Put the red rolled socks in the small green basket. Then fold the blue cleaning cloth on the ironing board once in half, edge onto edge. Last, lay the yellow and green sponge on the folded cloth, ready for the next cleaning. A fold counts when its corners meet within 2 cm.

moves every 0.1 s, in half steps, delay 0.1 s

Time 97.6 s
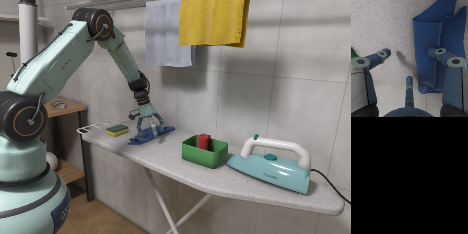C517 R476607525528596493474515595088t500448646i545526646m455526646e431490470

R500512500
R500500500
Ri501501501
hold
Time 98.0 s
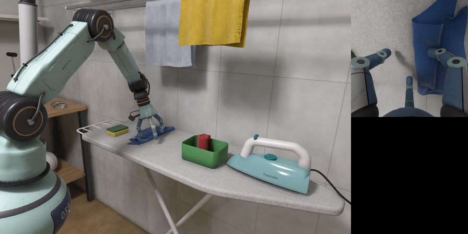C517 R476607525528596493474514595088t500448646i545526646m455526646e431490470

Ri501501501
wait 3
R506502495501500498500
R511500491i502501500
R514500487
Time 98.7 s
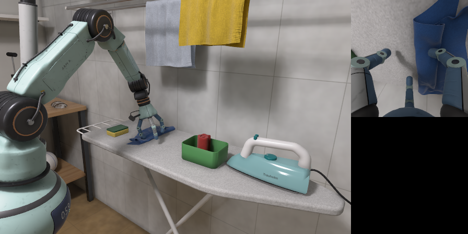C517 R477607524529596494474514595089t500448646i546527647m455526646e431489469

R515500486
R515498486i500499500
R517498486
R517498486
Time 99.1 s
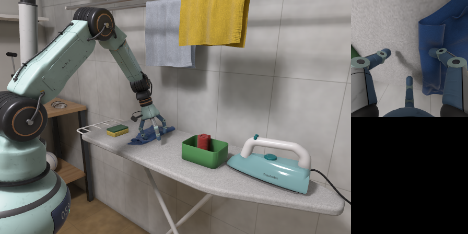C517 R480607521529596494474514595090t500448646i547527647m455526646e433489468

R515498486i499499500
R514498487
R514500487
R515500486
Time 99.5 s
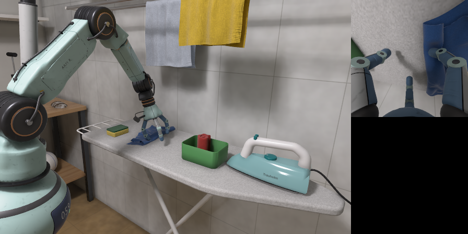C517 R483607518529596494474514595089t500448646i546527647m455526646e434488466

R517500486
R517500486
R515502486
R515500486
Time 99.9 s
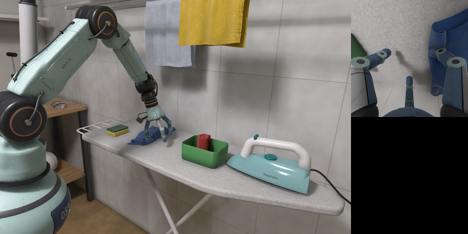C517 R486607515529596494474514595089t500448646i546527647m455526646e436488464

R517500486
R511500491
hold
hold
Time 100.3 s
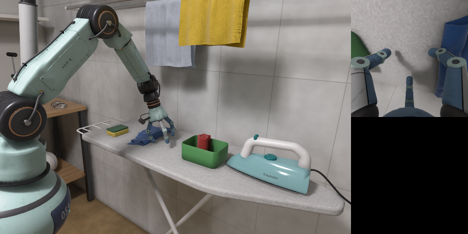C517 R489607512529596494474514595089t500448646i546527647m455526646e437487463

hold
hold
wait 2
R500498500
R500484500
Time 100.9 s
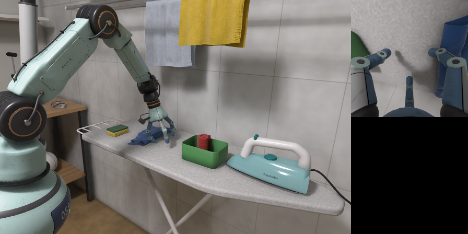C517 R489606512529596494474514595089t500448646i546527647m455526646e437487463

R499468504
R485454516508498509500
R467452534517498520500
R449470554528496531500
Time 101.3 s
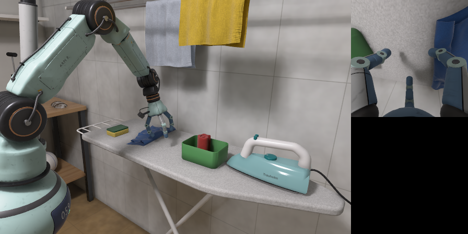C517 R485598517523597500472507596089t500448646i546527647m455526646e434483459

R438496567537494538500
R439504572539496538500
R443506565534496533500
R456504550524498524500
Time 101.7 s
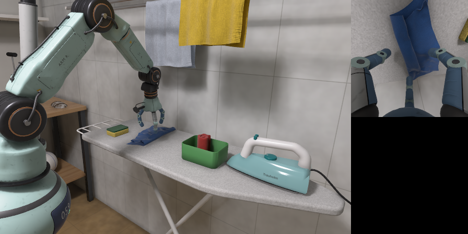C517 R472597532497596526471474592089t500448646i546527647m455526646e435483459

R471502533514498515500
R485502516
R494502505503500503500
hold
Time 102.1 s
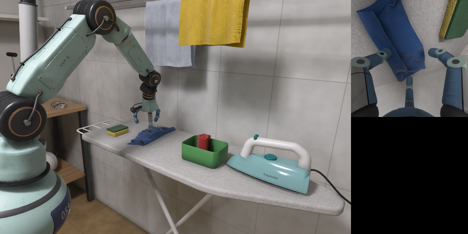C517 R467598537491594532473466590089t500448646i546527647m455526646e436484460

hold
R506506516
R513512533
R519516547499500502500
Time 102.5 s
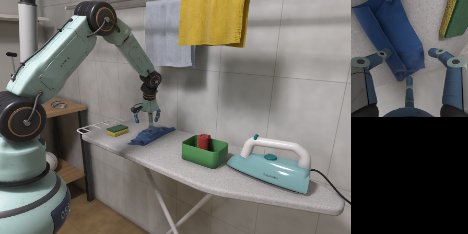C517 R469599540491594533473466590089t500448646i546527647m455526646e437487462

R522516554
R519516549
R513512539
R508506523
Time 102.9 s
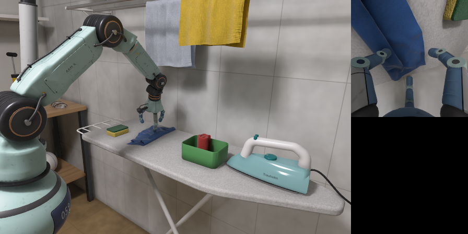C517 R473602551490594532473466590089t500448646i546527647m455526646e440496469

hold
hold
hold
R500502500
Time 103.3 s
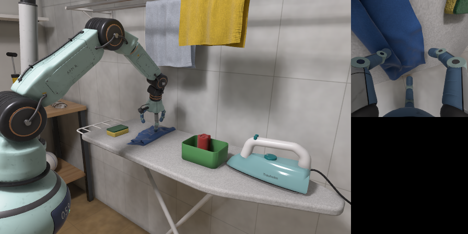C517 R474602552490594533473466590089t500448646i546527647m455526646e440497470

R500508500
R501512498
R501512498
R500512500
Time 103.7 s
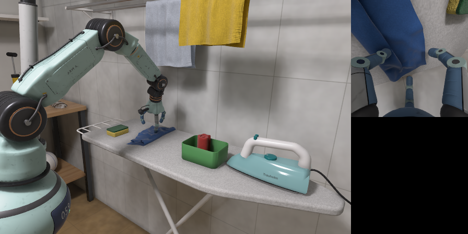C517 R474604551490594533473466590089t500448646i546527647m455526646e440497470

R500512500
R500510500
R500510500
R500512500
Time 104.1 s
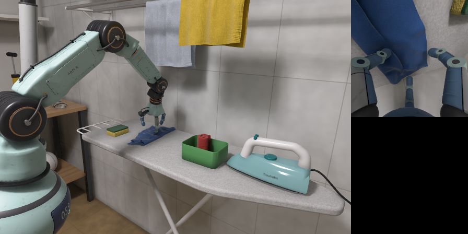C517 R474607551490594533473466590089t500448646i546527647m455526646e441499471

R500512500t500500501
R500500500t500499501
Rt500498501
hold
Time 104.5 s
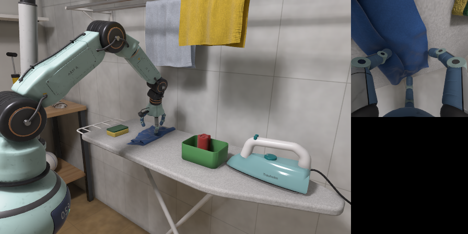C517 R474607551490594532473466590088t500448647i546527647m455526646e441499471

Rt500498500
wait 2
R499502502502500499500
R500502500
R506502493t500498501
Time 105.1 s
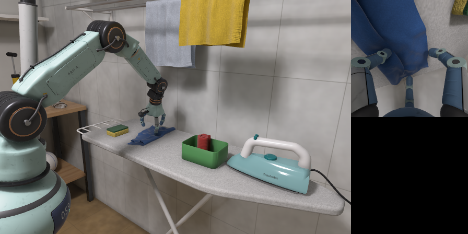C517 R474607551491594533473466590089t500448646i546527647m455526646e441498471

R514502489
R519502487
R519502485t500496500
R519502485
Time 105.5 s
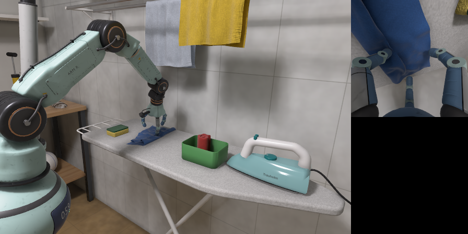C517 R476607549491594533473466590088t500449647i546527647m455526646e442498469

R519502487t500496500
R519502485
R519502485t500496500
R519504485
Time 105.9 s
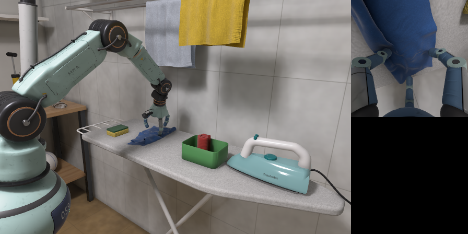C517 R480607546491594533473466590089t500448647i546527647m455526646e444498468

R519504485t500496499
R519504485t500495499
R519504485
R519502485t500495500
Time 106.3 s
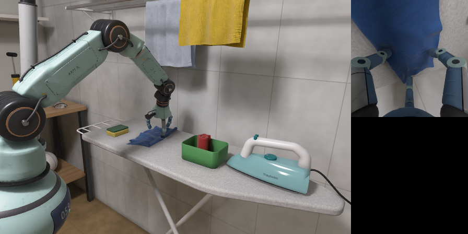C517 R484607543491594533473466590089t500448646i546527647m455526646e446498466

R519502485
R519504485
R517504486
R511504491t500495501
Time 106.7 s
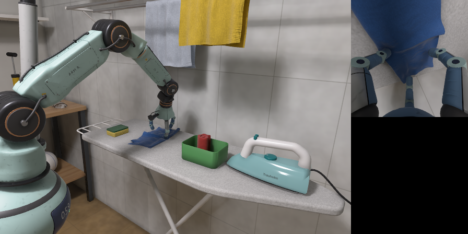C517 R487607539491594533473466590089t500448646i546527647m455526646e447498465

hold
hold
hold
R502486501t500494500
